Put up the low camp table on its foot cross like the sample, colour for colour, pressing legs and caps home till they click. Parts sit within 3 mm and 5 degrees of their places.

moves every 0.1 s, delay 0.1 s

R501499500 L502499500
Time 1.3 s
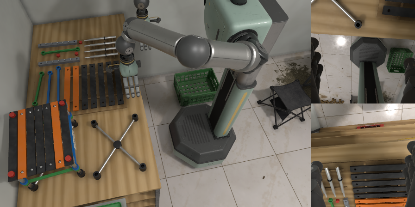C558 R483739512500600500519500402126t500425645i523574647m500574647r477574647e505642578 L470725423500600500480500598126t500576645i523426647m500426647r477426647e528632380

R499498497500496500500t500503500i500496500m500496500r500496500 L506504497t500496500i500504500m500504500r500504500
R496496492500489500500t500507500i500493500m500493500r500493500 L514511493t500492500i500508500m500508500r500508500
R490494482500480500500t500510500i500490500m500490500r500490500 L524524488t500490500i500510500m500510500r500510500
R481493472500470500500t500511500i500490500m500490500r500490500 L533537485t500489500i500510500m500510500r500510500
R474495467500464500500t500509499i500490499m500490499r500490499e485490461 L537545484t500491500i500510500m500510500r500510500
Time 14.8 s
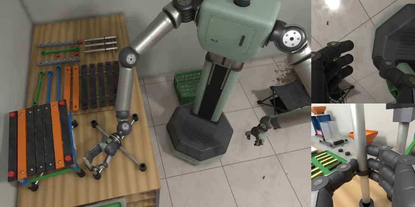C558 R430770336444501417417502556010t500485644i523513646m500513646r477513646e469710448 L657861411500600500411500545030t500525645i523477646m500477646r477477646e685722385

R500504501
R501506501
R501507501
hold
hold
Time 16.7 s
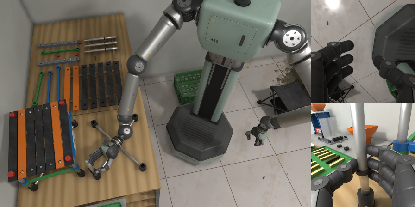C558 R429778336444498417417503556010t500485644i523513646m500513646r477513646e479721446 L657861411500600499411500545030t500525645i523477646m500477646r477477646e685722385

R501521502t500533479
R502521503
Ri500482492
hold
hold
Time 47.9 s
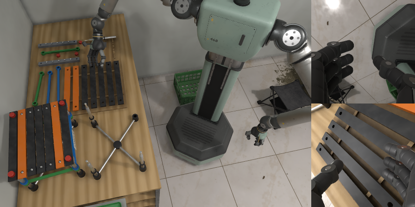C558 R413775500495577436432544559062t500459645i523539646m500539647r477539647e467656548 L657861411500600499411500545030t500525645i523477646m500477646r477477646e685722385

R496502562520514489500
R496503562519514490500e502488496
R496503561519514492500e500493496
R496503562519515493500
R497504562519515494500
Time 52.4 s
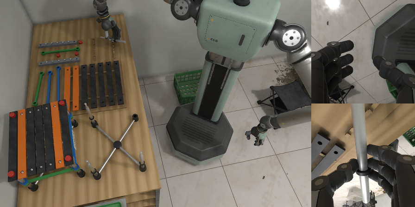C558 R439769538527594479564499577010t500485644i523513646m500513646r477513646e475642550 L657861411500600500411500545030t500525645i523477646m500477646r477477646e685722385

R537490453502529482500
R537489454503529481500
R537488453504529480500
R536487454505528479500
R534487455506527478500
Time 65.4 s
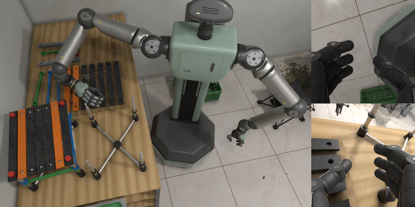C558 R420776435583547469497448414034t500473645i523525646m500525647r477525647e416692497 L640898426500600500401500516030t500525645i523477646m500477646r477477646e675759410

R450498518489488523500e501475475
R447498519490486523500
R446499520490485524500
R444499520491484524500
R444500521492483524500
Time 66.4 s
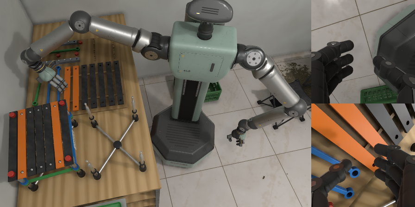C558 R359779456536592485582461459034t500473645i523525646m500525647r477525647e415682475 L640898426500600500401500516030t500525645i523477646m500477646r477477646e675759410

R445505521500478521500
R446506520501478521500
R446508520503477521500
R453508518504479518500
R463507515504483515500
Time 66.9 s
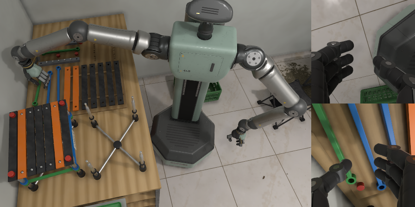C558 R330783467505600496600495498034t500473645i523525646m500525647r477525647e412693471 L640898426500600500401500516030t500525645i523477646m500477646r477477646e675759410

R475507510503490510500
R486507506
R493505504
R498502503500500501500
hold
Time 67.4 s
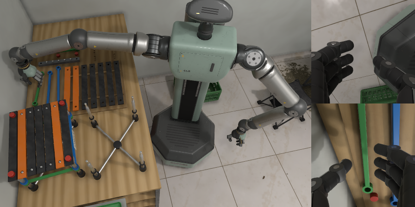C558 R321786470496600499600504507034t500473645i523525646m500525647r477525647e410701470 L640898426500600500401500516030t500525645i523477646m500477646r477477646e675759410

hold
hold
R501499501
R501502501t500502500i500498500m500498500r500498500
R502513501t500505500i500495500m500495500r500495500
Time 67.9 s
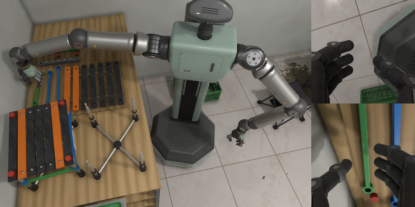C558 R322787470496600499600504507034t500473645i523525646m500525647r477525647e410701470 L640898426500600500401500516030t500525645i523477646m500477646r477477646e675759410

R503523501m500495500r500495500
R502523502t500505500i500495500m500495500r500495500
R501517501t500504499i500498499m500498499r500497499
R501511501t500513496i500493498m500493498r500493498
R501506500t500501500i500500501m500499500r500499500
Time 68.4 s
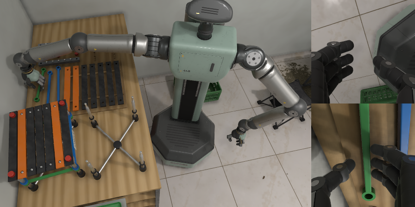C558 R322797471496600500600504506020t500480644i523519646m500518646r477518646e410708470 L640898426500600500401500516030t500525645i523477646m500477646r477477646e675759410

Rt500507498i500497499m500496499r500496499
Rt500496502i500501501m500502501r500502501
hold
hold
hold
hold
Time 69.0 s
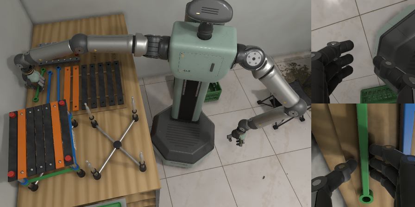C558 R322798470496600499600504506020t500481645i523518646m500518646r477517646e410709470 L640898426500600500401500516030t500525645i523477646m500477646r477477646e675759410

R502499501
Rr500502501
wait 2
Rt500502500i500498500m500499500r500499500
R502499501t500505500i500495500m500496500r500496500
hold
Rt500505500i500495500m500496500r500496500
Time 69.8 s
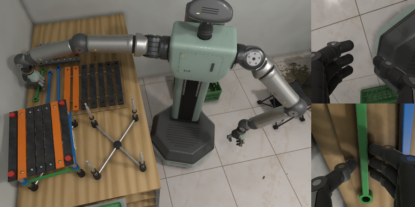C558 R322798470496600499600504506016t500483645i523516647m500516646r477516646e410708470 L640898426500600500401500516030t500525645i523477646m500477646r477477646e675759410

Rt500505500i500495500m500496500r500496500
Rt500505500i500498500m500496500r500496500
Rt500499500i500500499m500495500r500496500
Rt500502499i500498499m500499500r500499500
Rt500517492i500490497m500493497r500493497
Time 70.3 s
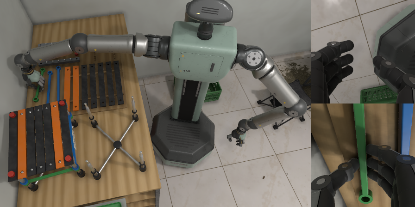C558 R322798470496600499600504506010t500485646i523513647m500512647r477512647e410708470 L640898426500600500401500516030t500525645i523477646m500477646r477477646e675759410

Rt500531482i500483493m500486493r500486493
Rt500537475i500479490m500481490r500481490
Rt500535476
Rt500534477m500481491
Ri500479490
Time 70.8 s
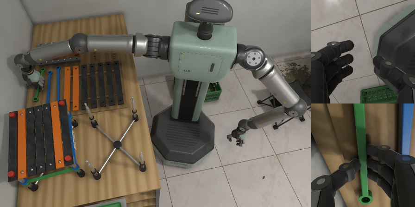C558 R322798470496600500600504506005t500488644i523512646m500511646r477511646e410708470 L640898426500600500401500516030t500525645i523477646m500477646r477477646e675759410

Rr500481491
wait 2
R501487500
R502475500
R506467498
R512465498
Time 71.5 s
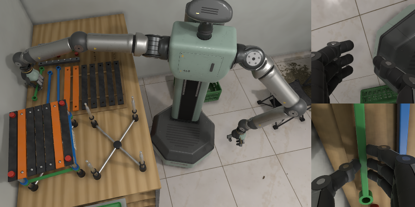C558 R322792470496600499600504507005t500488644i523512646m500511646r477511646e411700470 L640898426500600500401500516030t500525645i523477646m500477646r477477646e675759410

R514463498
R523463495
R536464490500500499500
R547464486500495499500
R553467485501487499500
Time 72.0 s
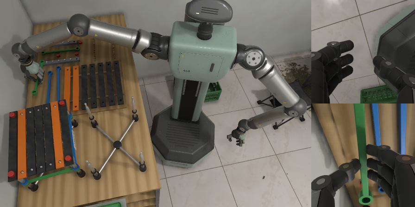C558 R335773465496600499600504508005t500488644i523512646m500511646r477511646e420671472 L640898426500600500401500516030t500525645i523477646m500477646r477477646e675759410

R555470484502481499500
R555472483502478498500
R551476482501479498500t500533479
R545480484501480498500
R541483485501481498500e525478510
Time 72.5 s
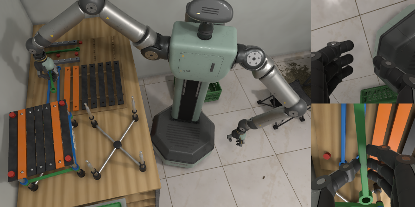C558 R363758456497600500591503542005t500488644i523512646m500511646r477511646e440647470 L640898426500600500401500516030t500525645i523477646m500477646r477477646e675759410

R542483485501481498500e517488537
R546482484501478498500e511496551
R550481483501476498500e509502547
R554480480502473498500e508504539
R556481478502472498500e504506531
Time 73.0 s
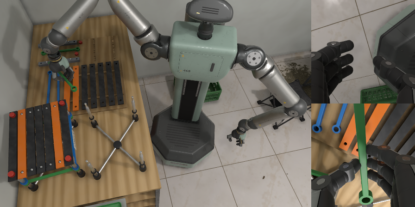C558 R387748447498600500567501575005t500488644i523512646m500511646r477511646e448645492 L640898426500600499401500516030t500525645i523477646m500477646r477477646e675759410

R557482476502470498500e498510527
R557485476501470497500e491516521
R556486476501470497500i500478489e484519513
R555487475501470497500e488511502
R556489472501469497500e494500491
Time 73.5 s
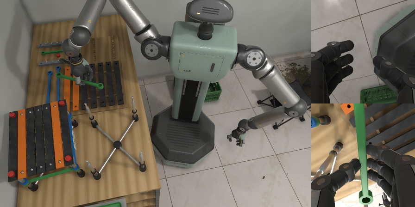C558 R417739434499600502517498599005t500488644i523512646m500511646r477511646e445651502 L640898426500600500401500516030t500525645i523477646m500477646r477477646e675759410

R557492470501474497500e488502484
R557494469500482497500e486503478
R549499471500490498500
R540504474
R528506479
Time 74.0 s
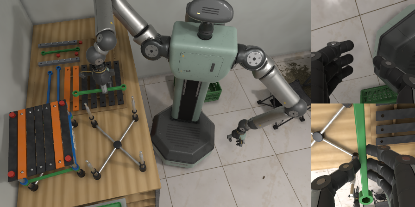C558 R445736419500600504482496598005t500488644i523512646m500511646r477511646e441650490 L640898426500600500401500516030t500525645i523477646m500477646r477477646e675759410

R516506486e490505483
R508505493499500498500e489507490
hold
R500500500
hold
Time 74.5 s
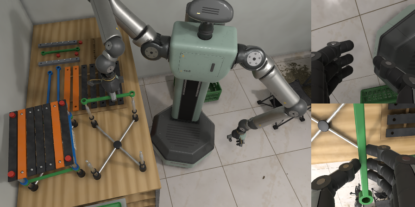C558 R451738414501600503481497598005t500488644i523512646m500511646r477511646e438651486 L640898426500600500401500516030t500525645i523477646m500477646r477477646e674759410

hold
hold
R500500501t500532480m500480490
R499500501
hold
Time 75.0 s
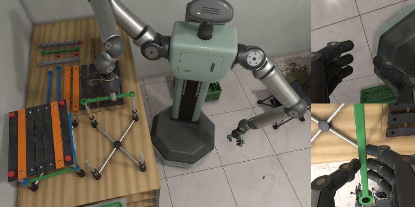C558 R451738413502600503482497598005t500488644i523512646m500511646r477511646e438651486 L640898426500600500401500516030t500525645i523477646m500477646r477477646e674759410

R499500501
hold
hold
R501504502501501502500
R502510502501501503500
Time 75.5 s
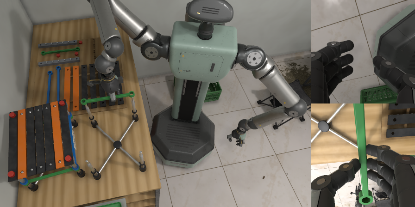C558 R450739414501600504482497598005t500488644i523512646m500511646r477511646e438651485 L640898426500600500401500516030t500525645i523477646m500477646r477477646e674759410

R501516502
R501519502500500501500
R500520501
R500519501
R500513501i500477488r500480490
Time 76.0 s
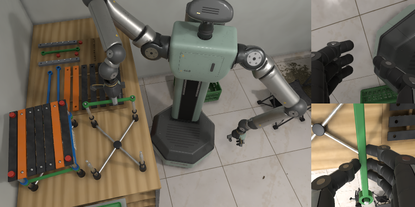C558 R451749414499600504483495598005t500488644i523512646m500511646r477511646e434654481 L640898426500600500401500516030t500525645i523477646m500477646r477477646e674759410

R500508501
R500506502
R500506502
R500504501
hold
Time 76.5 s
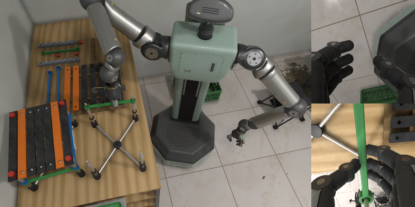C558 R451753414499600504483496598005t500488644i523511646m500511646r477511646e432655479 L640898426500600500401500516030t500525645i523477646m500477646r477477646e674759410

hold
hold
R500506501501500500500
R500515501502500499500
R500527501
R500535501
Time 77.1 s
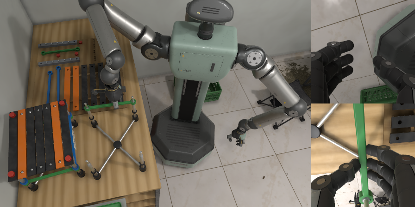C558 R451758414500600506483494598005t500488644i523511646m500511646r477511646e430658475 L640898426500600500401500516030t500525645i523477646m500477646r477477646e674759410

R500540501
R500538501t500531481
R501526502
R501513502
R501504501
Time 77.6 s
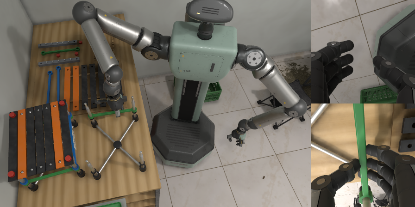C558 R451776414500600506483494598005t500488644i523511646m500511646r477511646e425665467 L640898426500600500401500516030t500525645i523477646m500477646r477477646e674759410

hold
hold
hold
R500499501t500517493i500488495m500489496r500490496
Rt500499500i500499500m500499500r500499500
Ri500501500m500501500r500501500
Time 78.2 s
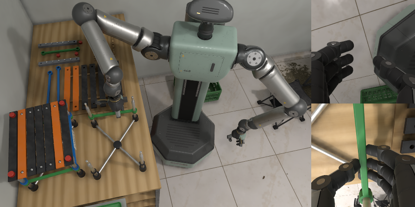C558 R451776414500600506483494598007t500487644i523512646m500512646r477512646e425665467 L640898426500600500401500516030t500525645i523477646m500477646r477477646e674759410

R500499501
Rt500500499i500501499m500501499r500501499
R500498501
R500488502t500496500i500505500m500505500r500505500
R500476502t500490500i500509500m500509500r500510500
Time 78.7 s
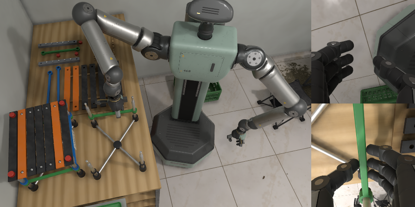C558 R451774414500600506483494598012t500485644i523514646m500514646r477514646e425664468 L640898426500600500401500516030t500525645i523477646m500477646r477477646e674759410

R500459501t500487500i500511500m500511500r500511500
R501447501t500490500i500508500m500508500r500508500
R501441500
R499442501t500498501
R494444504500499500500
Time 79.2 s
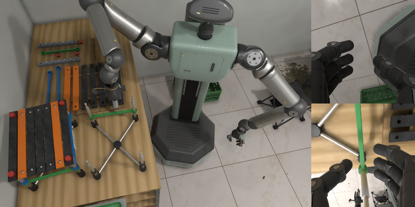C558 R451747414499600506483494598034t500473644i523525646m500525646r477525646e435653481 L640898426500600500401500516030t500525645i523477646m500477646r477477646e674759410

R488451509500498500500
R472470519500496499500
R457489528500495499500e507503529
R450503532500496499500e503508528
R450508532500497500500
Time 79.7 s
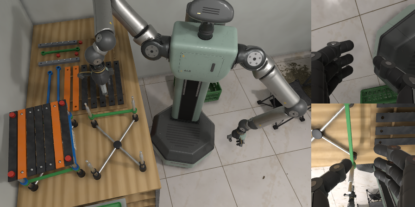C558 R434734424501600504476496597034t500473645i523525646m500525646r477525646e441652496 L640898426500600500401500516030t500525645i523477646m500477646r477477646e675759410

R451512531500496501500
R453514530500496501500
R460513526
R468511520500498501500
R478508514
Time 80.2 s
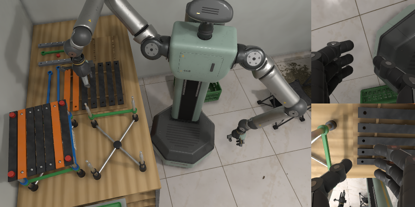C558 R411741438501600503471497596034t500473645i523525646m500525646r477525646e440656504 L640898426500600500401500516030t500525645i523477646m500477646r477477646e675759410

R488505509
R495502505
R499500502
hold
hold
B500500496
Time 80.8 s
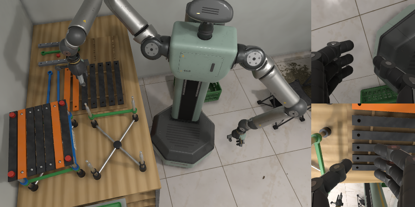C558 R408742440500600503470497595034t500473645i523525646m500525646r477525646e440657504 L640898426500600500401500516030t500525645i523477646m500477646r477477646e675759410

B500500483
B500499465
B500499449
B501499439
B501499437
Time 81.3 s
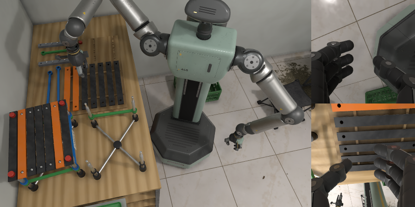C558 R404742462501600503484497599034t500473645i523525646m500525646r477525646e445657521 L631898415500600499405500530030t500525645i523477646m500477646r477477646e663759394

B500499440
B500499450
B500500465
B500500483
hold
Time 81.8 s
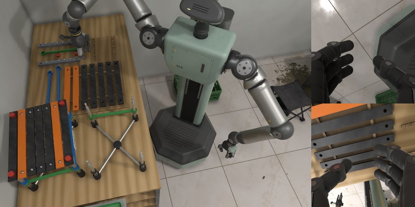C558 R403743487501600503500497600034t500473645i523525646m500525646r477525646e452657538 L620898404500600500411500545030t500525645i523477646m500477646r477477646e648759378

hold
hold
hold
R494503510
R485508519500499500500
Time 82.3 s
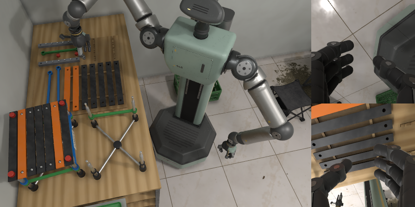C558 R402743487501600503500497600034t500473645i523525646m500525646r477525646e452657538 L620898404500600500410500545030t500525645i523477646m500477646r477477646e648759378

R475514530499497500500
R467519538499497500500
R464522542499497500500
R463523542500497501500
R463524542500497501500
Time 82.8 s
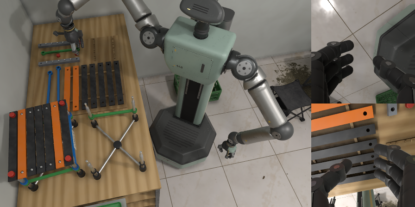C558 R384754507501600502494499600034t500473645i523525646m500525646r477525646e448661539 L620898404500600500410500545030t500525645i523477646m500477646r477477646e648759378

R465524540499497501500
R465526540499497501500
R465527540500497500500
R465528539500497500500
R464529539500497501500
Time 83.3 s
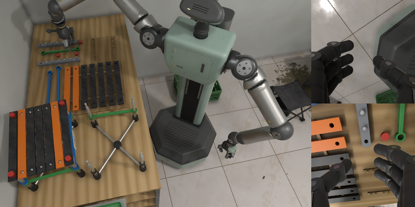C558 R365769528502600500489500599034t500473645i523525646m500525646r477525646e436671535 L620898404500600500410500545030t500525645i523477646m500477646r477477646e648759378

R465529538500497501500
R467530536499497501500
R472526529499497501500e477529483
R478521523500497501500e482523483
R487514515e489517490
